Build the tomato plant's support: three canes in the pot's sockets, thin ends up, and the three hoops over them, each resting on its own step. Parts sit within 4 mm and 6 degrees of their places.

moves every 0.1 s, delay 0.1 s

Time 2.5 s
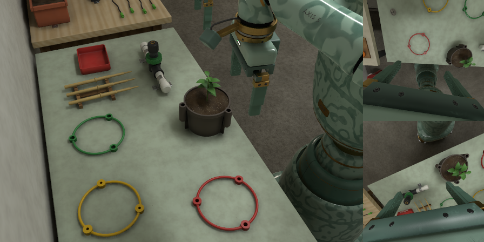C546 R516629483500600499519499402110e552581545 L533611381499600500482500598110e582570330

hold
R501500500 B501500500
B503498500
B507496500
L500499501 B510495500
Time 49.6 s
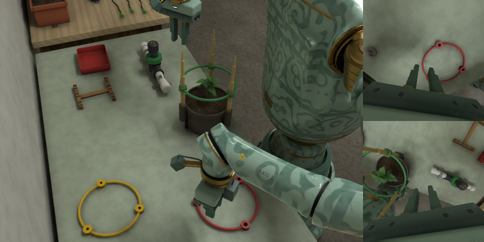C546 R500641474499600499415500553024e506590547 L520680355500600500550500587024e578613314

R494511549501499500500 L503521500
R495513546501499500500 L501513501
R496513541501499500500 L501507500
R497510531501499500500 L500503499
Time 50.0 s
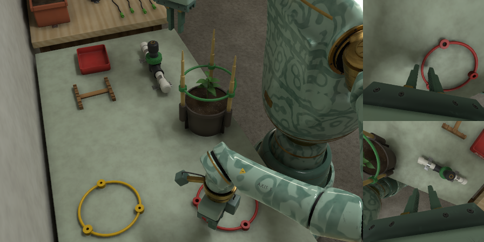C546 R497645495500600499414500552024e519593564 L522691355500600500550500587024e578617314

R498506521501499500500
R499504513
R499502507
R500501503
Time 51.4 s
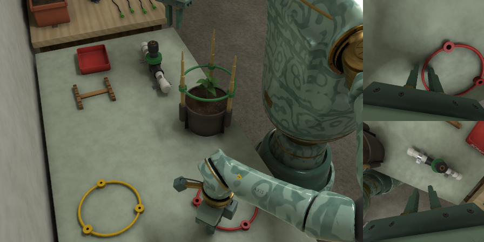C546 R495649506500600500414500551024e527596571 L521696354500600500549500587024e577619315

hold
L500500500
L500500500500500500476
hold
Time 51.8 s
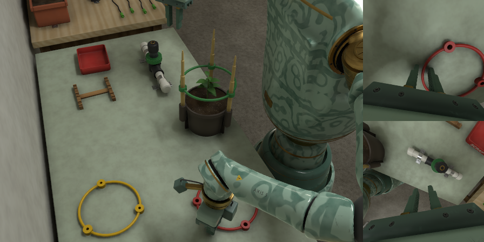C546 R495649506500600500414500550024e527596571 L521697354500600500549500587024e577619315

hold
hold
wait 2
L500487501
L500473502500499500500
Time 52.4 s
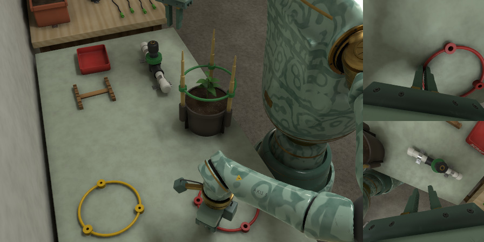C546 R495649506500600500414500551024e527596571 L521697354500600500549500587006e577619315

L501462506500497499500
L501455511500495499500
L501451516500494499500
L502451518500493499500
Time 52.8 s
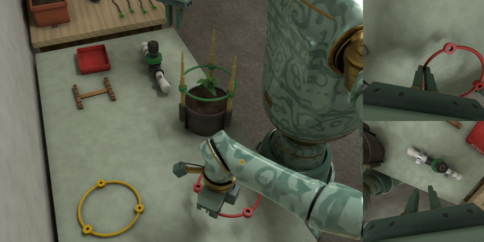C546 R495649506500600500414500551024e527596571 L521681357500600500545500589006e577614314

L503452519500494499500
L503451519500495499500
L503451519500496499500
L503451519500496500500
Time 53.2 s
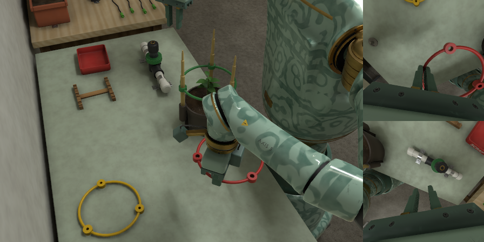C546 R495649506500600500414500551024e527596571 L522660365500600500537500593006e573606315

L504451520500497500500
L503452520500498499500
L502453523500498499500
L501456527501497500500
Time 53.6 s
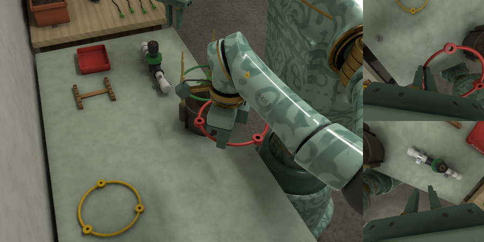C546 R495649506500600500414500551024e527596571 L524636375500600500532500595006e564591319

L500460532501497500500
L499465538500496500500
L496474543500495500500
L494483547501495500500
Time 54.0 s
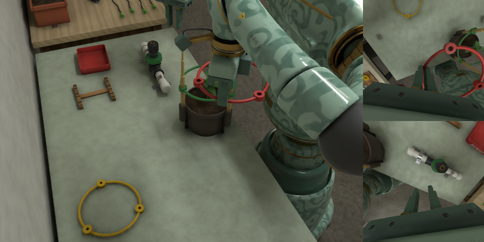C546 R495649506500600500414500551024e527596571 L523620388500600500528500596006e556580326

L492491550501494500500
L491498550501494500500
L491503548501494501500
L491507544501494501500
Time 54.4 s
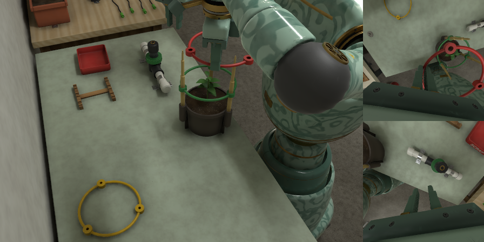C546 R495649506500600500414500550024e527596571 L520616410501600500519500598006e542570342

L493510532501496500500
L496510519501498500500
L498509508
L500507502
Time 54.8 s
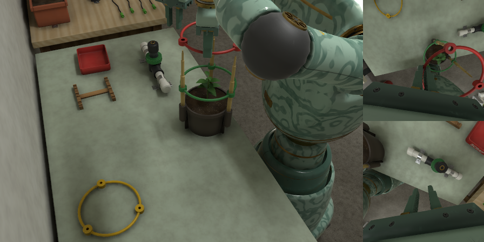C546 R495649507500600500414500550024e527596571 L517620425501600500512500599006e534569355

Le497507498
hold
hold
hold
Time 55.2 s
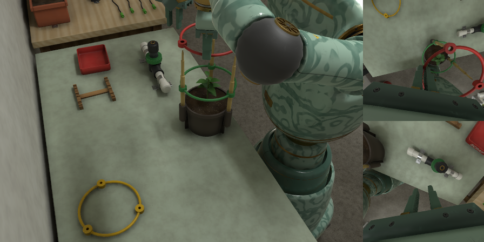C546 R495649507500600500414500551024e527596571 L517621425500600501513499599006e533570355

hold
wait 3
L501505500500499500500
L502511501500499501500
L501513501
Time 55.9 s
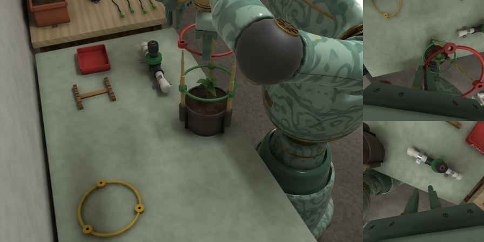C546 R495649507500600500414500551024e527596571 L517622425500600501512499599006e533571354

L501513500
L501517500
L501521500
L501526500
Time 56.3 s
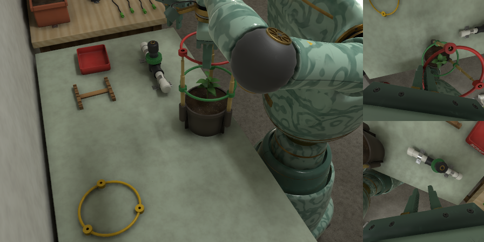C546 R495649507500600500414500551024e527596571 L517629425499600500512500599006e531575354

L501528500
L501524500
L501519500
L501512500e497512500
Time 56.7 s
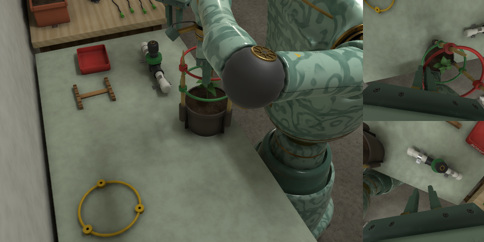C546 R495649506500600500414500551024e527596571 L517641425500600500512500599006e529582354

L501507500500500500518
L500503500
hold
hold
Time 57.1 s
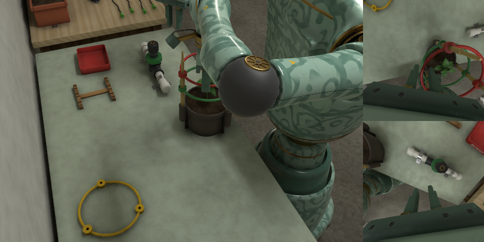C546 R495649506500600500414500551024e527596571 L517644425500600500511500599024e528586354

hold
hold
L499490499
L496481496500501500500
L485480486500503500500
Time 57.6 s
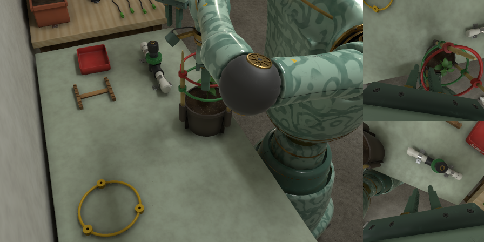C546 R495649507500600500414500551024e527596571 L516642425500600500512500599024e528585354

L474485475500505500500
L466491469500507500500
L462495466500508500500e506514485
L462502466499509501500
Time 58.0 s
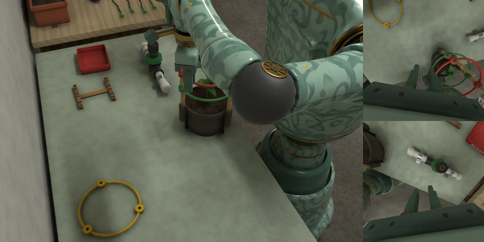C546 R495649506500600500414500551024e527596571 L504636413500600501520499598024e532584348

L463510465499511501500
L465520468500512501500
L468529471500512501500
L472536474499513501500
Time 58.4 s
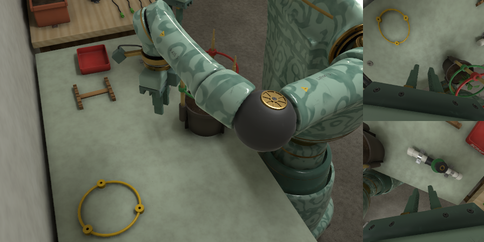C546 R495649506500600500414500551024e527596571 L486644397500600501539499592024e533597342

L476541478499513501500
L478544481500513501500
L480546482500513501500
L482548484499513501500
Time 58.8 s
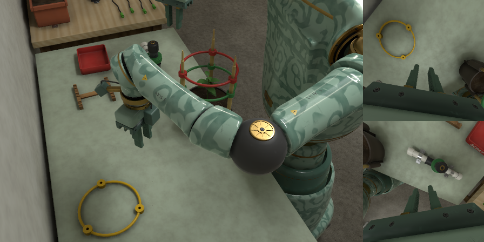C546 R495649507500600500414500551024e527596571 L477660389500600501554499584024e533608343

L484548486499512501500
L486547488500510501500
L489545490500508501500
L493536495500505501500
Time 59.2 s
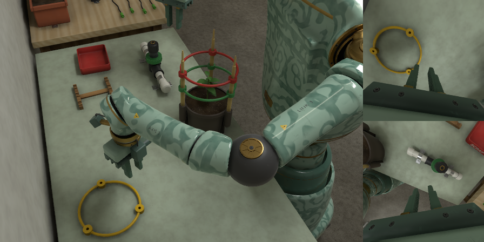C546 R495649506500600500414500551024e527596571 L470681382501600501567499574024e533621346

L497525499499502501500
L500515501499501501500
L500508500
L500504500
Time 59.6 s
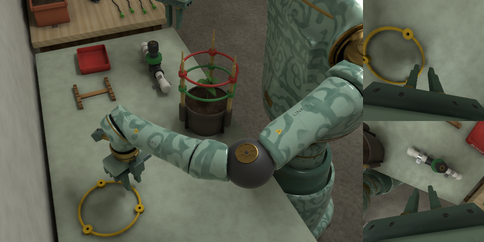C546 R495649507500600500414500551024e527596571 L469691381501600500570500571024e533628350

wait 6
L501499500
hold
hold
L500506499
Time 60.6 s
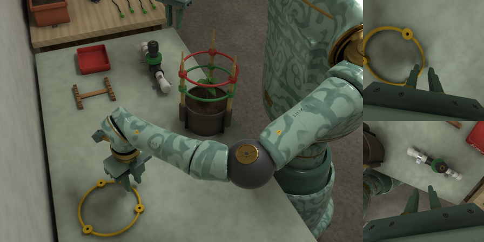C546 R495649506500600500414500551024e527596571 L469692381500600500570500572024e533628350

L501512499501500501500
L501512499
L500507499
hold
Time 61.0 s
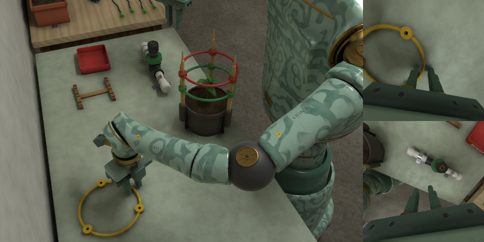C546 R495649506500600500414500550024e527596571 L469696381500600501570500572024e534630350

L500500501
L500500500500499500476
hold
L501499500
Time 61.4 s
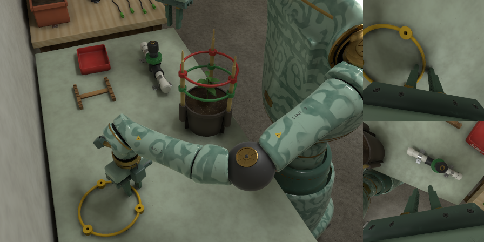C546 R495649507500600500414500551024e527596571 L469697381500600501569500572014e534631350

hold
hold
hold
L501487502
L502472505500498500500
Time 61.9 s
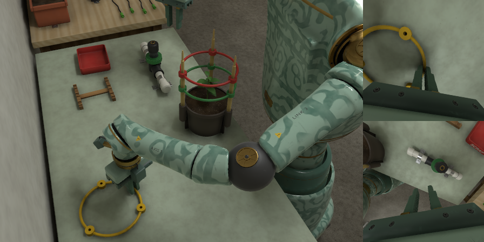C546 R495649506500600500414500551024e527596571 L469696381500600501569500572007e534630350

L506461511500493500500
L509455518500489500500
L510452522500487499500
L511452524500485499500
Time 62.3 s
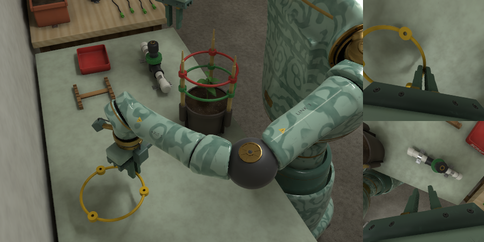C546 R495649506500600500414500551024e527596571 L471681385499600501562500578007e533623347

L511453525500485499500
L511453525500485499500
L510453525500485499500
L510452526500485499500
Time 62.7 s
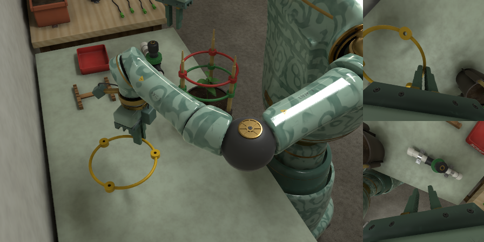C546 R495649506500600500414500551024e527596571 L476660396499600500543500590007e530610348

L510453526500485499500
L510454527500484500500
L511456529500484500500
L513458533501483500500
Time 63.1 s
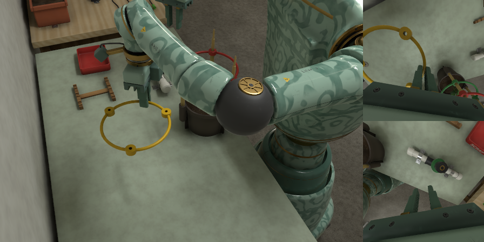C546 R495649506500600500414500551024e527596571 L480640408499600500520500598007e527592353

L516464536501481500500e498467523
L520470539500480499500e500469526
L523477542500479499500e501470528
L525483543500478500500e502474528
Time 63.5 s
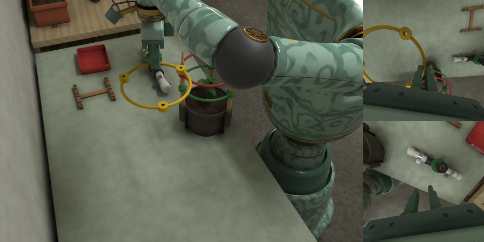C546 R495649506500600500414500551024e527596571 L487623424500600500492500600007e526577364

L527489544501478501500e503475531
L528493545501479500500e504478532
L528496544501479500500
L526499540500480500500
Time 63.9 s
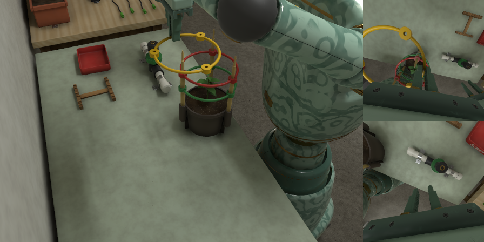C546 R495649506500600500414500551024e527596571 L499618444499600500459500591007e528565378

L520503530500485500500
L513505519501491500500
L506506509501496500500
L502506502
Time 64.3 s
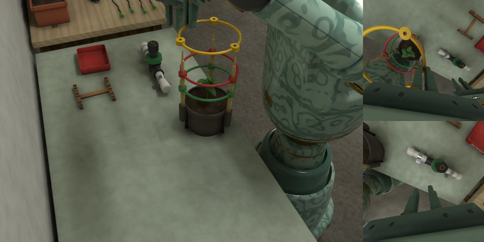C546 R495649507500600500414500551024e527596571 L508619458499600500439500579007e529560389

hold
hold
hold
hold
L500500500
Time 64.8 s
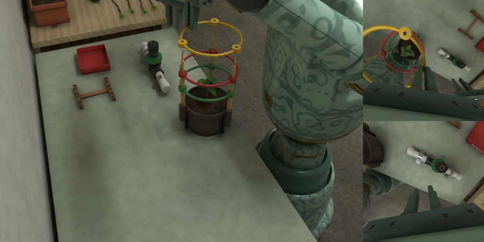C546 R495649507500600500414500551024e527596571 L508621458499600500438499579007e529561389

hold
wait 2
L501505499500499500500
L501510499
L500512499
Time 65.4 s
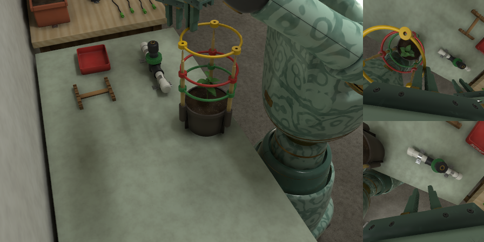C546 R495649507500600500414500551024e527596571 L508623458499600500438499578007e529561389

L500513500
L501514500
L501514500
L501511500
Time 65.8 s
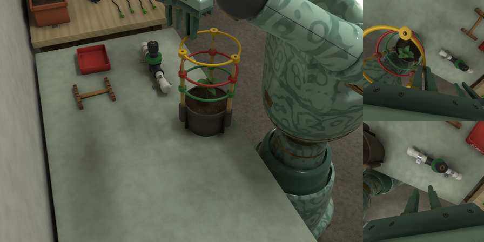C546 R495649507500600500414500551024e527596571 L508629458499600500438499578007e527564389

L501506500
hold
L500500499
hold
L501500500
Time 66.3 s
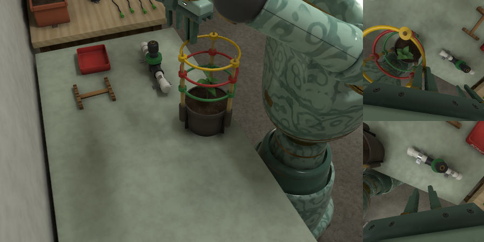C546 R495649507500600500414500551024e527596571 L508631458499600500438499578007e526566389

hold
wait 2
L500499500500500501517
hold
hold
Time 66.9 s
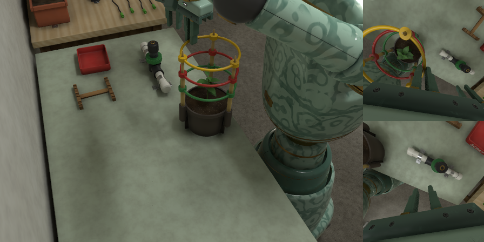C546 R495649507500600500414500551024e527596571 L508632458499600500438499578023e526565389

hold
L501494499
L500485497
L499479486
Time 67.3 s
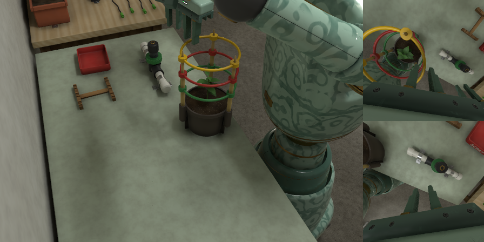C546 R495649507500600500414500551024e527596571 L508630458499600500438499578024e527565389

L497479470
L496482456500499499500
L496485449
L495488447e512502453
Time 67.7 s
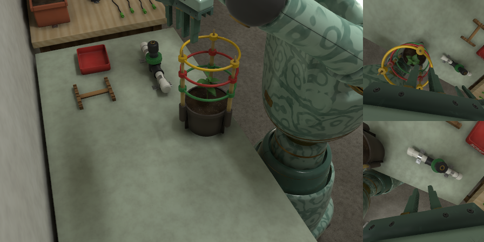C546 R495649506500600500414500551024e527596571 L506620440499600501437499578024e532560372

L495492446
L496499446
L497506446
L498514448
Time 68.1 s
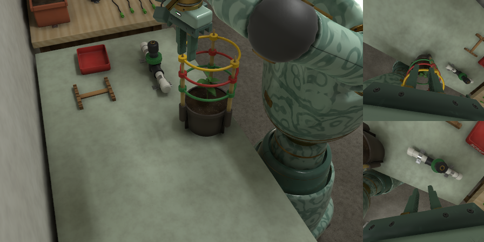C546 R495649506500600500414500550024e527596571 L504619419499600501437498578024e537562357

L499522452499499499500
L499523460
L499516471
L500510482
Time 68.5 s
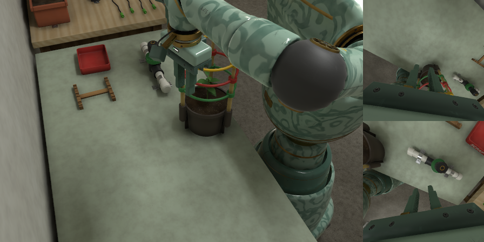C546 R495649506500600500414500551024e527596571 L504628400500600501436499577024e543570341

L500506489
L500503494
hold
hold
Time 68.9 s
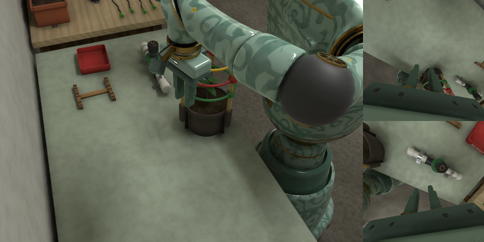C546 R495649506500600500414500551024e527596571 L503630396500600500436499577024e546573337

hold
hold
hold
hold
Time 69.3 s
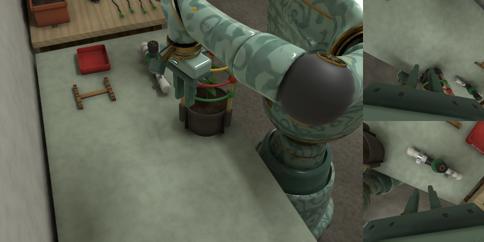C546 R495649506500600500414500551024e527596571 L503630396500600500436500577024e545573337

hold
hold
hold
hold
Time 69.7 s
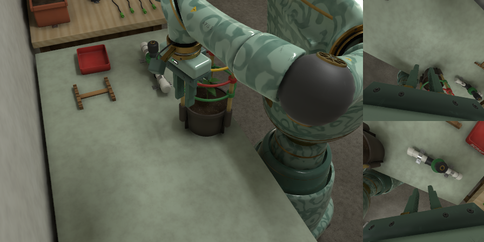C546 R495649506500600500414500550024e527596571 L503630396500600500436500577024e545573337

done
